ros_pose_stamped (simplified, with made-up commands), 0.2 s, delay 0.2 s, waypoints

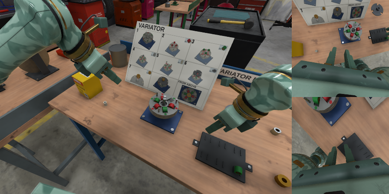R 387 -148 148, 7 26 -96, 71 -69 -14, 25. L 423 195 268, 39 -32 -86, -64 -77 0, 27. Base. Camera 121 18 519, 68 16 -72, 23 -97 0
right_pose: {position: {x: 0.3868, y: -0.1478, z: 0.1478}, orientation: {x: -0.916, y: -0.376, z: -0.083, w: 0.110}}
right_gripper: {position: 0.0247}
left_pose: {position: {x: 0.4232, y: 0.1949, z: 0.2684}, orientation: {x: 0.907, y: -0.329, z: 0.246, w: 0.087}}
left_gripper: {position: 0.0265}
base: {forward: 0.0000, left: 0.0000, turn_left: 0.000}

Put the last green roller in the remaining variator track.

right_pose: {position: {x: 0.3552, y: -0.2049, z: 0.1350}, orientation: {x: -0.867, y: -0.463, z: -0.126, w: 0.136}}
left_pose: {position: {x: 0.4236, y: 0.1950, z: 0.2681}, orientation: {x: 0.908, y: -0.327, z: 0.246, w: 0.087}}
base: {forward: 0.0003, left: -0.0001, turn_left: 0.001}
